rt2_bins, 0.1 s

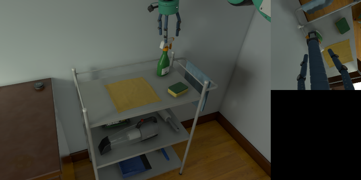R 881 643 244, 14 -6 -99, -40 -91 0, 90. Camera -165 379 688, 73 31 -61, 41 -91 2

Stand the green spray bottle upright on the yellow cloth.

0 128 127 120 128 128 128 76
